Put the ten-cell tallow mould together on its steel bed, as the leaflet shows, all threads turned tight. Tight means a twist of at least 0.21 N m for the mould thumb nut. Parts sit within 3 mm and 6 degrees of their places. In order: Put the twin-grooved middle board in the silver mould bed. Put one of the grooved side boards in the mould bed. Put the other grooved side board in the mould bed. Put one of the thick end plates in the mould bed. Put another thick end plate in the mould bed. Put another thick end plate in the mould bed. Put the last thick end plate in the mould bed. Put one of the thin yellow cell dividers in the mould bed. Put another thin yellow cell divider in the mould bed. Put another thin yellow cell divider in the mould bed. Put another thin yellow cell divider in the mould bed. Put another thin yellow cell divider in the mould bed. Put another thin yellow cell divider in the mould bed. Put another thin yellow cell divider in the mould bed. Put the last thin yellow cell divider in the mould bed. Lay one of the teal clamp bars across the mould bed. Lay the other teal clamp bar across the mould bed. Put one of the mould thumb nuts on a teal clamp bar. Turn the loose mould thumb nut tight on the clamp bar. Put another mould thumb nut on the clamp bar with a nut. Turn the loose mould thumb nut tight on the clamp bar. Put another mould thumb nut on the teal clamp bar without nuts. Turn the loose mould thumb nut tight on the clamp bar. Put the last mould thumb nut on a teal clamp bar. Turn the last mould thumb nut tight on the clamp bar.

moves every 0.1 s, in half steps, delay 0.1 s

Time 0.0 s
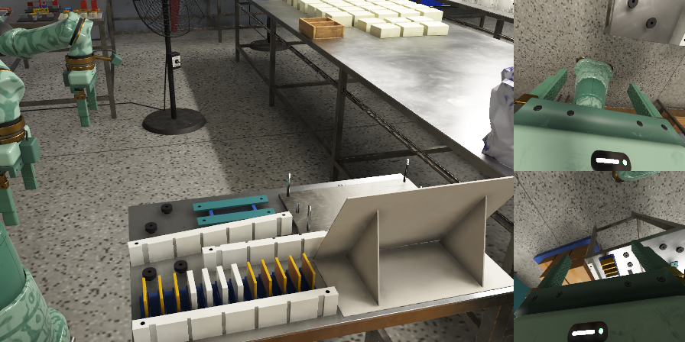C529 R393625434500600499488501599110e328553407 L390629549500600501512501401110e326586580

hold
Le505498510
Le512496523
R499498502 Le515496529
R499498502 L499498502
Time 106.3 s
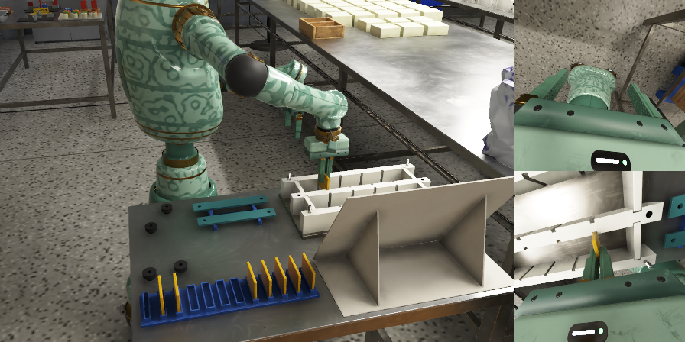C529 R545677545500600500403500477005e493589508 L532688662500600501523501403110e469649692

R499532502498500499500
R500522500
R500510500
R500504500500500500510
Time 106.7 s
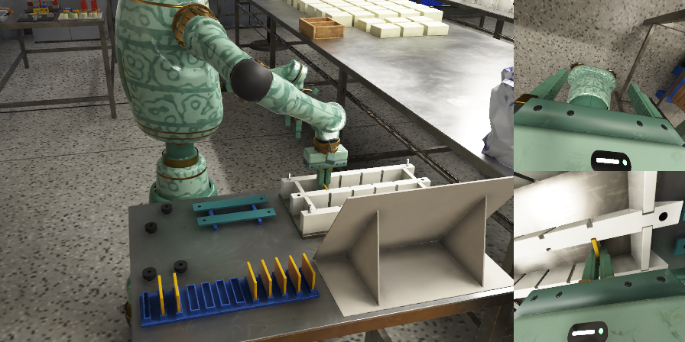C529 R545684545500600499403500477005e495592510 L532688662500600501523501403110e469649692

hold
hold
hold
R497494500
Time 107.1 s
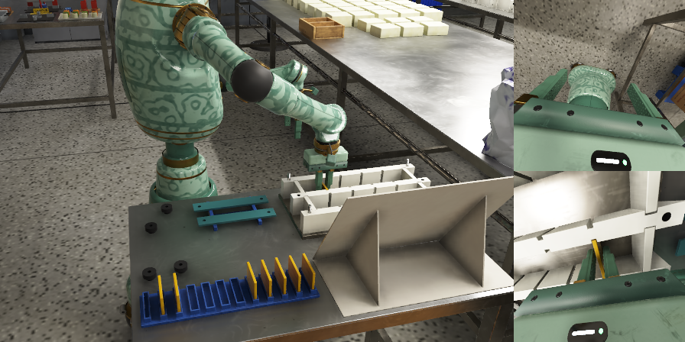C529 R545685545500600499403500477015e495592510 L532689662500600501523501403110e469649692

R498472499
R498450499
R491434492
R480430480
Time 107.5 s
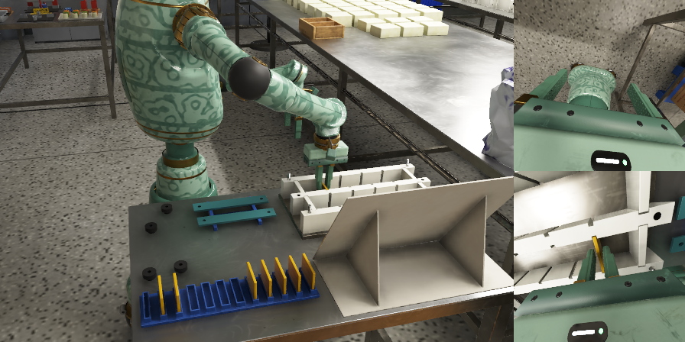C529 R545679545500600499403500477015e493590509 L532689662500600501523501403110e469649692

R460452458
R438478434
R422494418
R415500412e408460482
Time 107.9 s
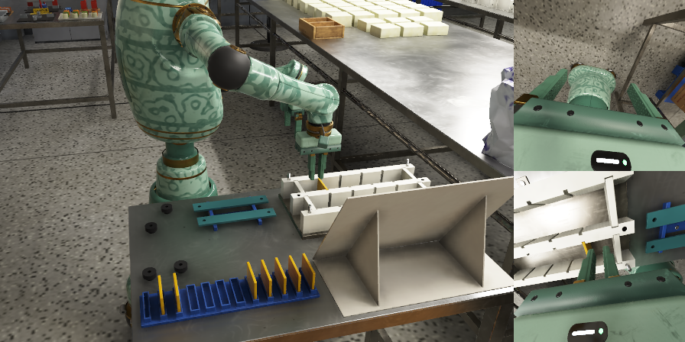C529 R537669536501600499403500477015e480582503 L532689662499600501523501403110e469649692

R413500411e403460488
R415498412e413462497
R413498411e418462504
R413500411e423468508
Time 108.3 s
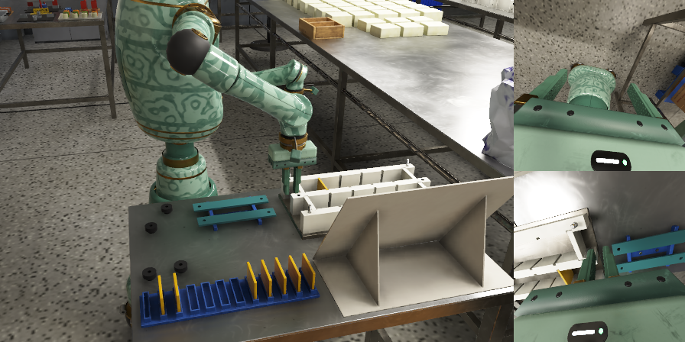C529 R518669516501600499403500477015e460573501 L532688662500600501523501403110e469649692

R416500410
R416500410
R413498411
R416498410500500500500e449492514
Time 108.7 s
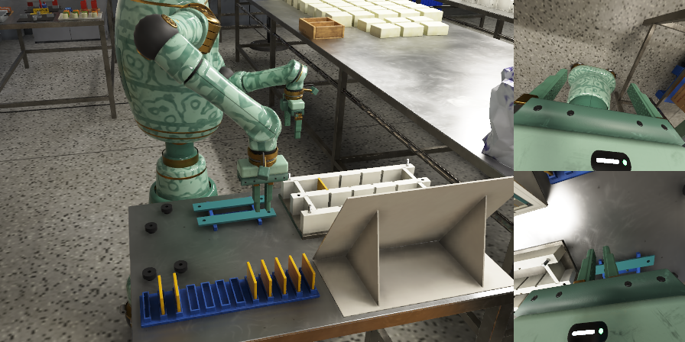C529 R499669496500600499403500477015e445566503 L532688662500600501523501403110e469649692

R416498410e453504512
R413500411e461506512
R415500412e468512510
R416498410e474522506
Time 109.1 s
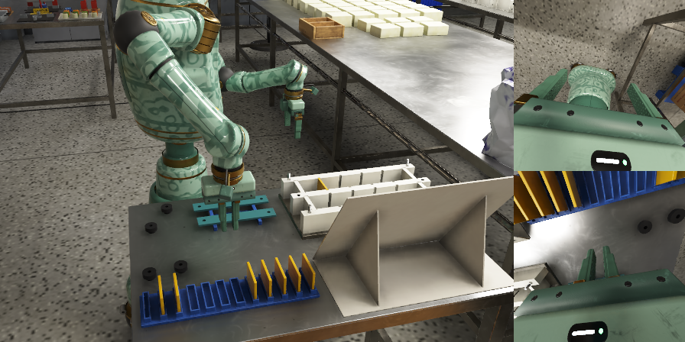C529 R480669476501600500403500477015e434566506 L532688662500600501523501403110e469649692

R416498410e482526503
R418500412e491534498
R422500418
R432500426
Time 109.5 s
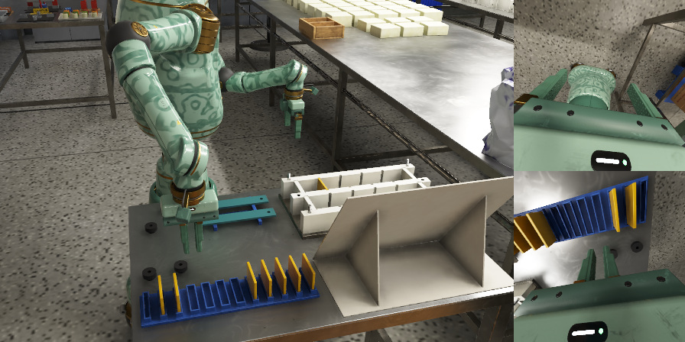C529 R461669456501600500403501477015e430572507 L532688662500600501523501403110e469649692

R447510442
R463522458
R480528475
R493528489
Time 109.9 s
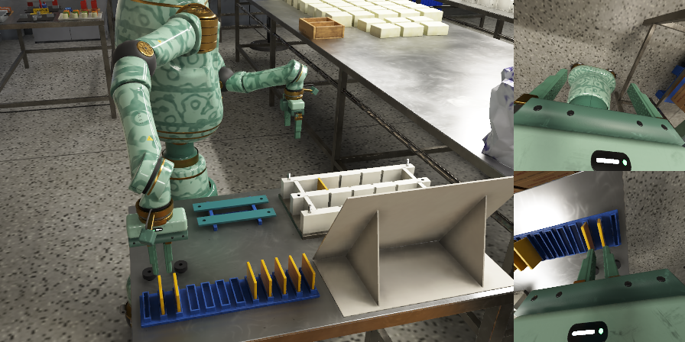C529 R449671443501600500403501477015e433582505 L532688662500600501523501403110e469649692

R501516498
hold
hold
R500500500
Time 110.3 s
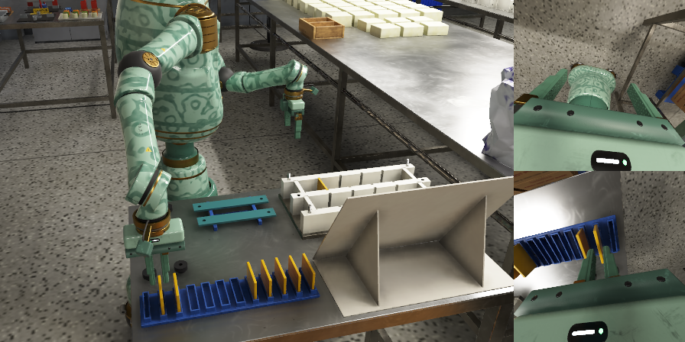C529 R448675442500600499403500477015e435586504 L532688662500600501523501403110e469649692

hold
hold
hold
R500512500
R500526500e503530500
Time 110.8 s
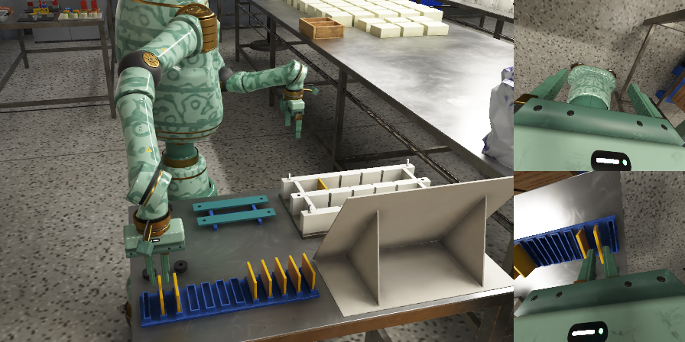C529 R448676442500600499403500477015e435586504 L532688662500600501523501403110e469649692

R502534501e503542503
R500534500e506540505
R498528499e507538504
R500522500
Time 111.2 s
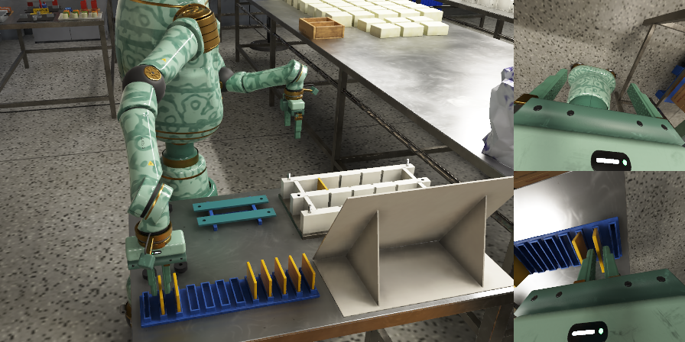C529 R448683442500600499403500477015e437594505 L532688662500600501523501403110e469649692

hold
R500502500500500500485
hold
hold
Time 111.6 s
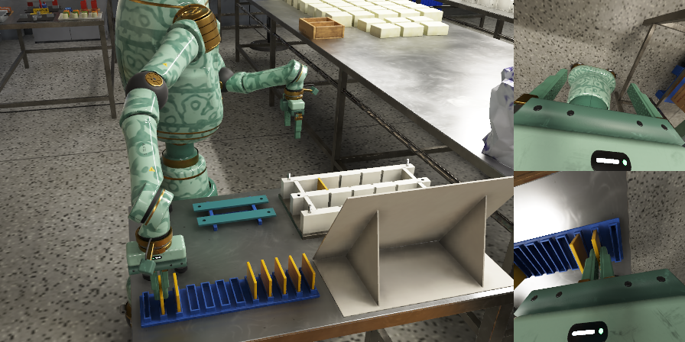C529 R448685442500600500403500477005e438597506 L532688662500600501523501403110e469649692

hold
R500496500
R499476502e483484501
R499450502e471464504
R499428502e470448501 Le500496503
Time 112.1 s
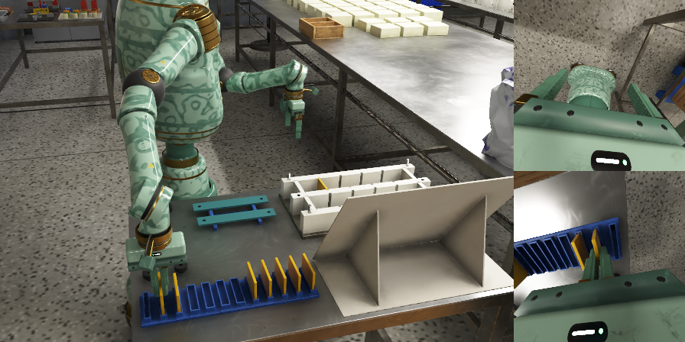C529 R448682442500600499403500477005e436596506 L532689662499600501523501403110e469649692

R502418504
R517422514
R532434527
R556460548
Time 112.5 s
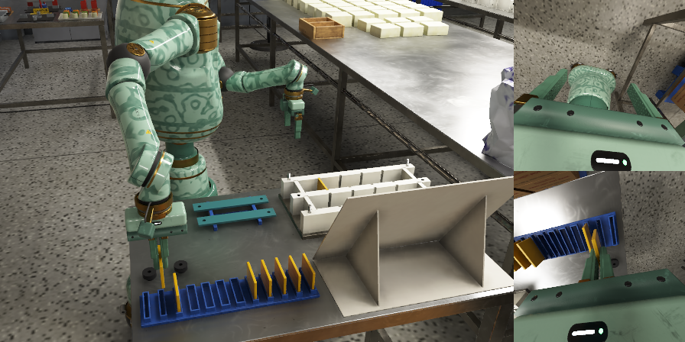C529 R450665443500600499403500477005e429582506 L532689662500600501523501403110e469649692

R581486566
R593498576
R596500579
R597500580
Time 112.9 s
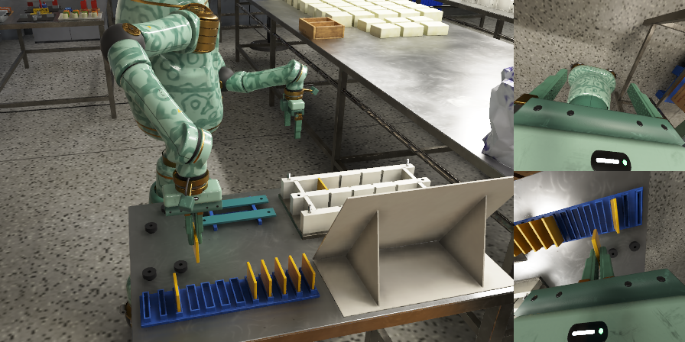C529 R468661458500600498403499477005e427572508 L532689662500600501523501403110e469649692

R599502581e528494489
R599502581e534502487
R597500580e541502485
R596498579e551506483
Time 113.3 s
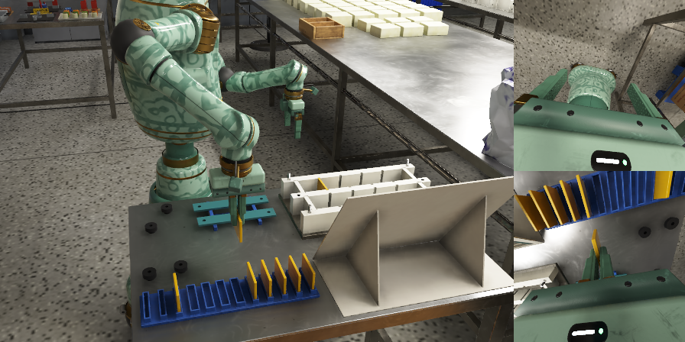C529 R489661476500600499403500477005e433570506 L532689662500600501523501403110e469649692

R596498579e560512482
R596500579e565512485
R597500577e573520486
R597500577
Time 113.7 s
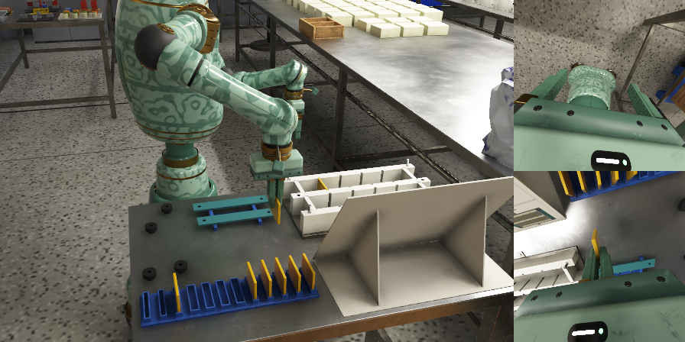C529 R511662493500600499403500477005e446571502 L532689662500600501523501403110e469649692

R596498579
R596498579
R596498576
R585498570
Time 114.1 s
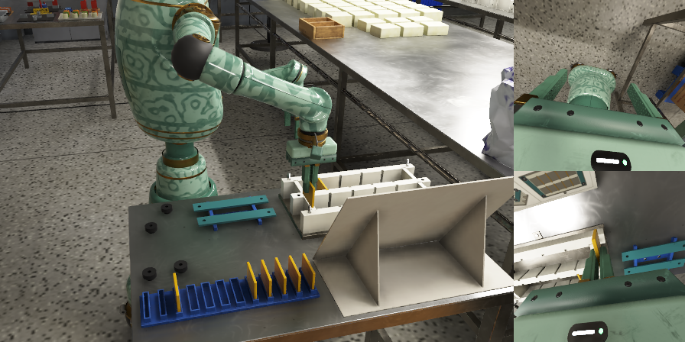C529 R533661510500600499403500477005e465576501 L532689662500600501523501403110e469649692

R573502559
R556514548
R541526535
R521532518
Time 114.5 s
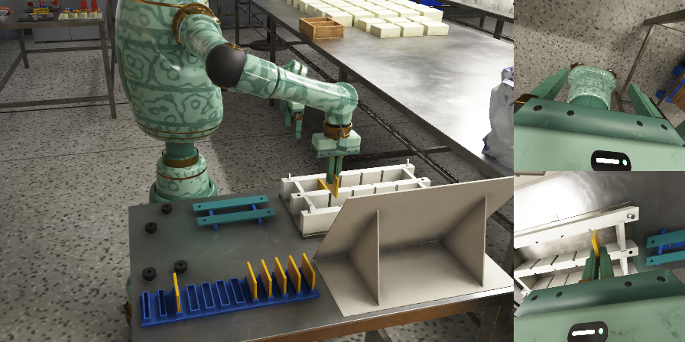C529 R548664523500600499403500477005e482582504 L532689662500600501523501403110e469649692

R508530506
R500516500
R498504499
hold
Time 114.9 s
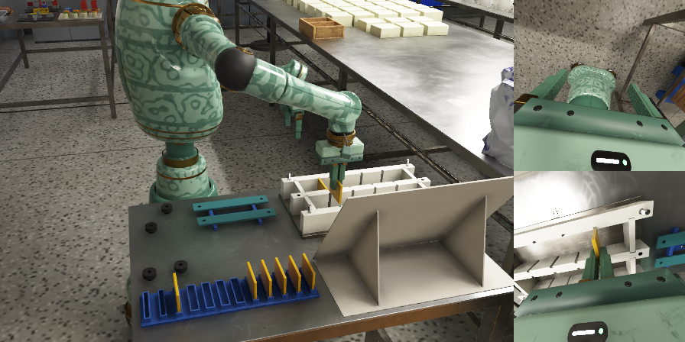C529 R550669524500600500403500477005e487584506 L532689662500600501523501403110e469649692

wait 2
R500504497
R500510497
R500514497
R500514500
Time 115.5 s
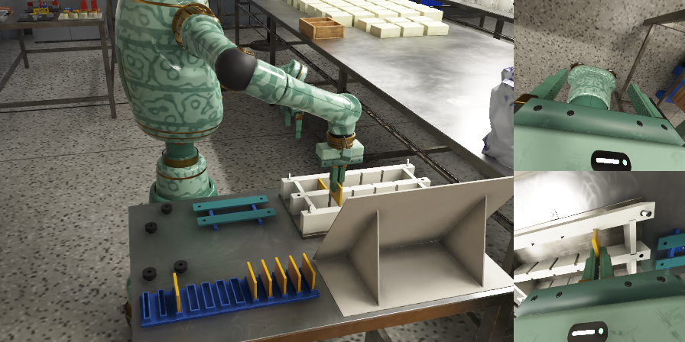C529 R550671524500600499403500477005e487584506 L532689662500600501523501403110e469649692

R500508500
hold
R497500500
hold
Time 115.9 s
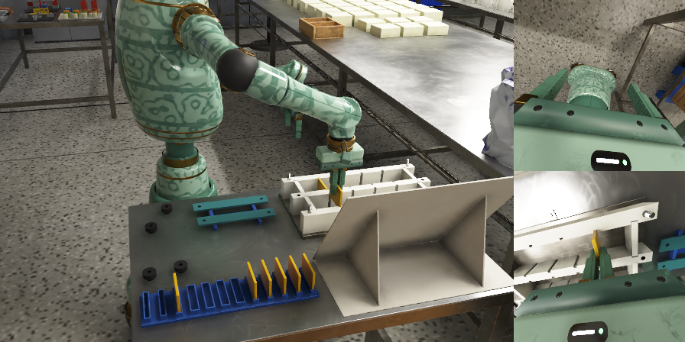C529 R550672524501600500403500477005e488585506 L532689662500600501523501403110e469649692

R500502500
R500518500
R499534502
R500542500
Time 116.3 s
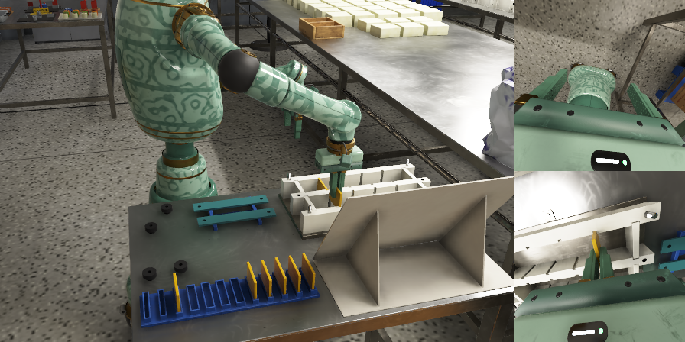C529 R550675524500600500403500477005e488585506 L532688662500600501523501403110e469649692

R500542500
R500534500498500499500
R500524500
hold
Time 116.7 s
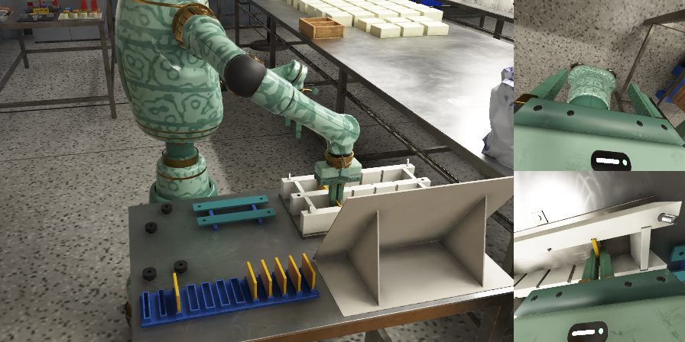C529 R550684524500600499403500477005e492589508 L532689662500600501523501403110e469649692

R497502500500500500510
hold
hold
hold
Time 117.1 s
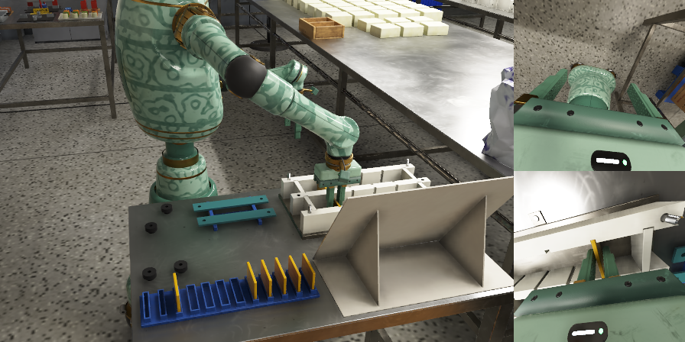C529 R550685524500600499403500477015e492589508 L532689662500600501523501403110e469649692

R500496500
R500476500
R498452499
R491434495
R479430485
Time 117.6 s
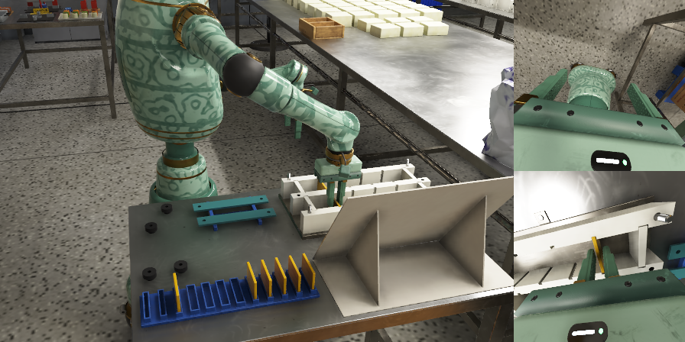C529 R550679523501600499403500477015e490587507 L532689662500600501523501403110e469649692

R457452464
R434478444
R416492432e419476481 Le500502500
R409498425
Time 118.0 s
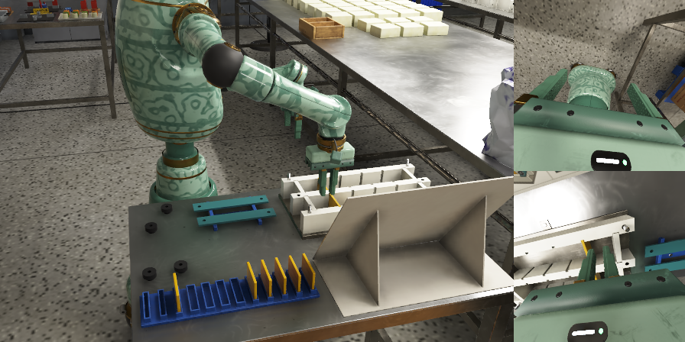C529 R541669516501600499403501477015e478580503 L532689662500600501523501403110e469649692

R409500425
R406500423
R407498421
R407498421e432480505
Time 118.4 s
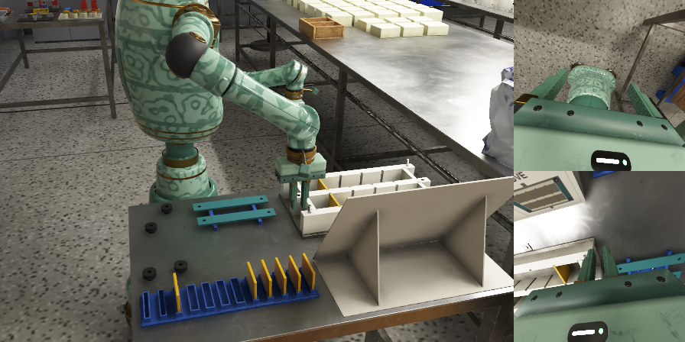C529 R521669499501600499403501477015e460575501 L532688662500600501523501403110e469649692

R407500424e435488508
R409500425e445490509
R407498424e450492510
R407498424e455500509
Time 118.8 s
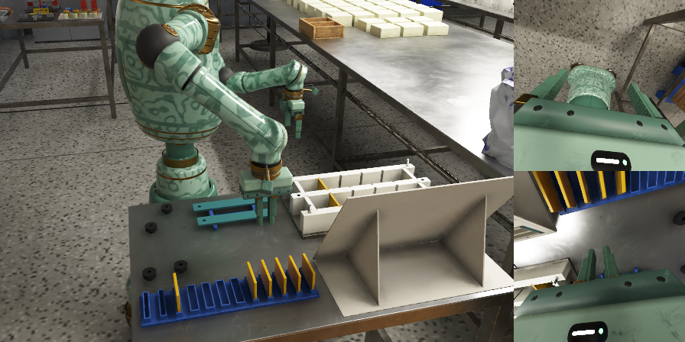C529 R500669482501600499403500477015e445571502 L532688662500600501523501403110e469649692

R409500422e460506510
R409500422e467510508
R407498424e474514506
R407498424e482520503
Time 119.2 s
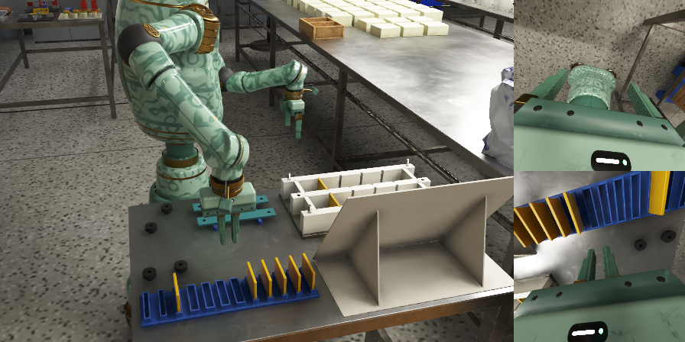C529 R480669464501600499403501477015e436572504 L532688662500600501523501403110e469649692

R418500430500500500500e492526501
R428502439e498530499
R444510452
R459522465
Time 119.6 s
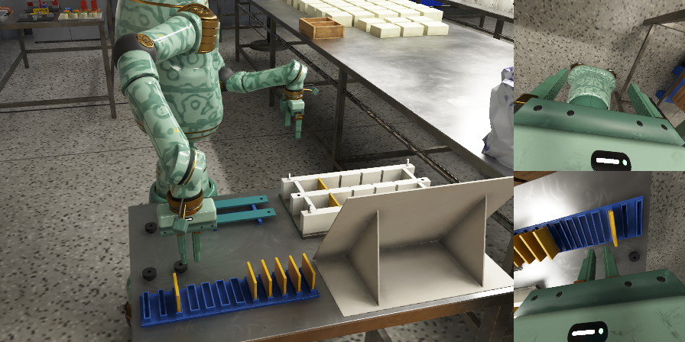C529 R461669449501600500403501477015e434578505 L532688662500600501523501403110e469649692

R477528481
R494528492
R500516497
hold
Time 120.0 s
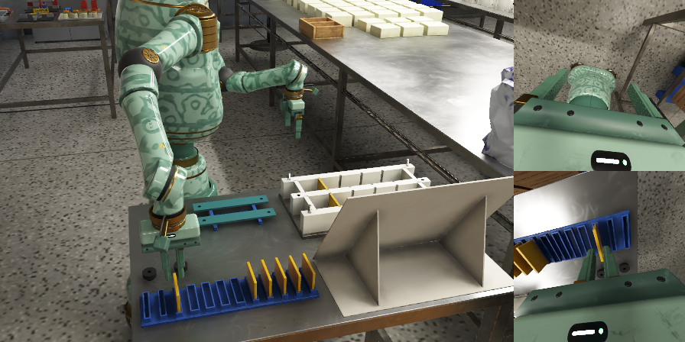C529 R455675444501600500403501477015e436585504 L532688662500600501523501403110e469649692

hold
hold
hold
R502512501
R502526501
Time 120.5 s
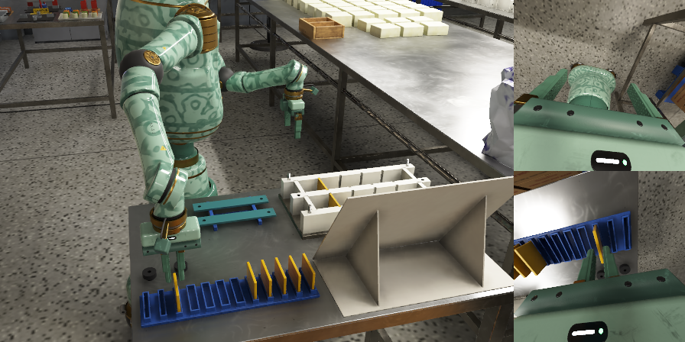C529 R455675443501600500403500477015e436585504 L532688662500600501523501403110e469649692

R502534501
R500534500499500502500
R500528500
R500520500e502526504
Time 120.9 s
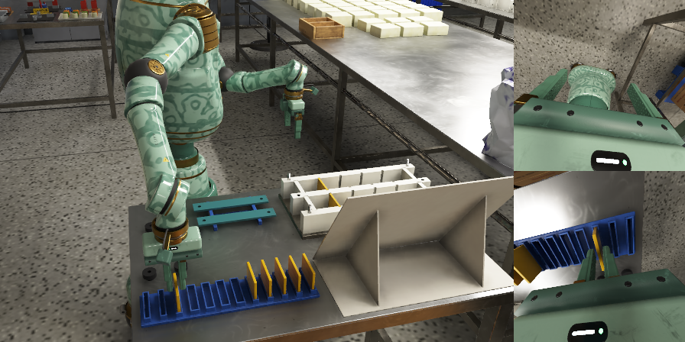C529 R455682444500600499403500477015e439590504 L532688662500600501523501403110e469649692

R500510500e500516503
R500502500500500500485
hold
hold
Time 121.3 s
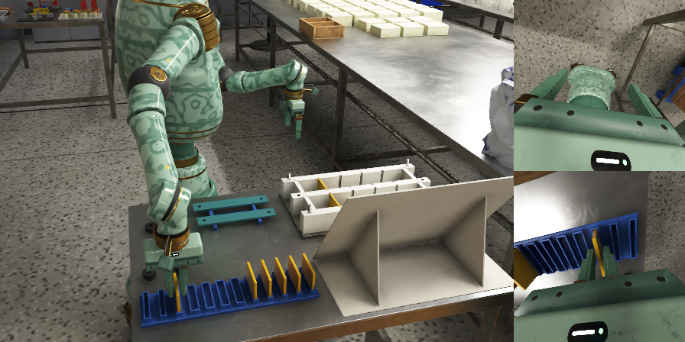C529 R456685444500600499403500477013e439594504 L532688662500600501523501403110e469649692

hold
R499496502
R499474502
R497450500
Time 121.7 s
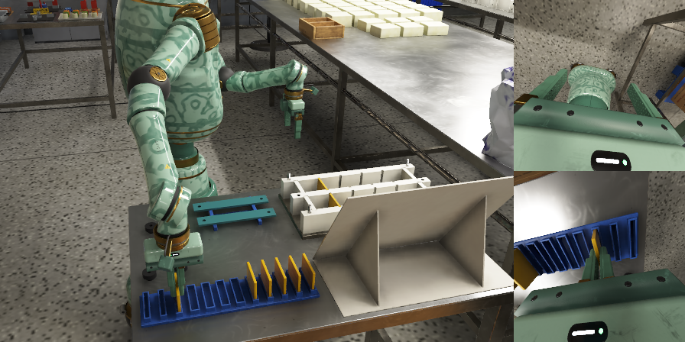C529 R456685444500600499403500477005e439593504 L532689662500600501523501403110e469649692

R499428502
R502416504
R516422519
R533436536e475444511
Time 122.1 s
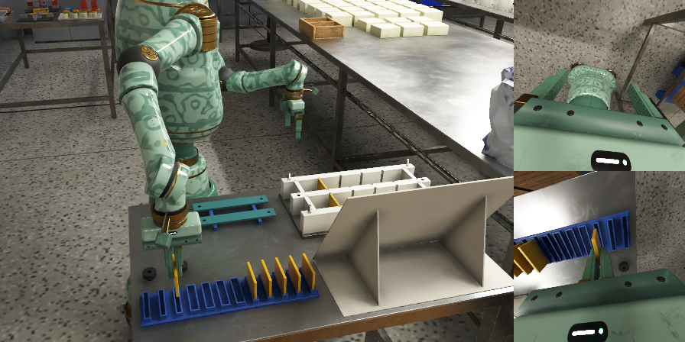C529 R456670444500600499403499477005e435581504 L532688662500600501523501403110e469649692

R557464556
R577488576
R588498588
R590500592e513480498
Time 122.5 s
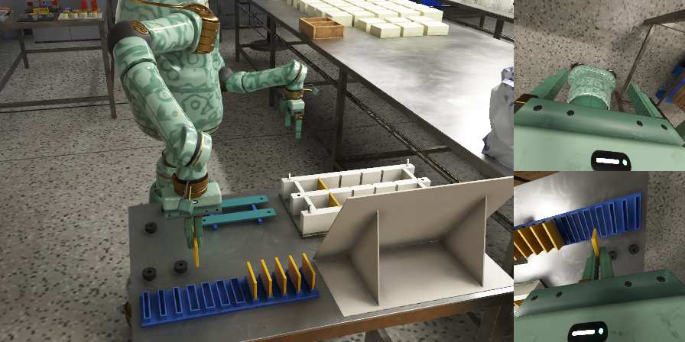C529 R467661455499600498403499477005e431569506 L532688662500600501523501403110e469649692

R591500593e520488496
R591500593e528492492
R591500591
R590500589
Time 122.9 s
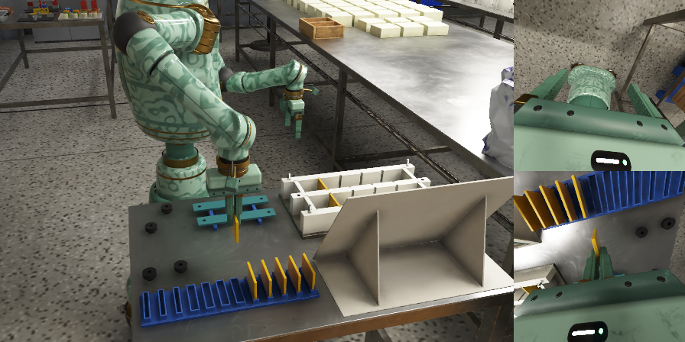C529 R487661476500600499403499477005e436566506 L532689662500600501523501403110e469649692

R590500592
R590500592e557520485
R588500591e561528487
R590500589
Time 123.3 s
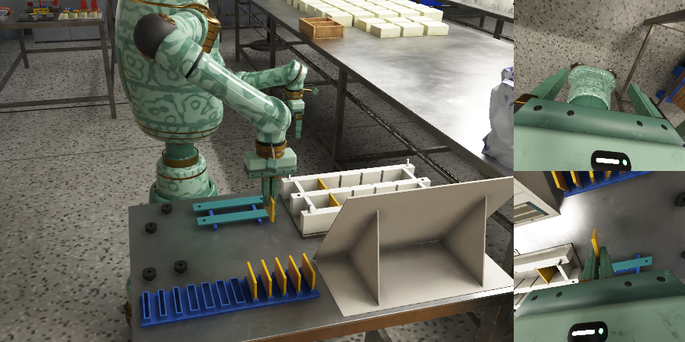C529 R508662496500600499403499477005e448567502 L532689662500600501523501403110e469649692

R590500589
R590498589
R588498591
R590500589
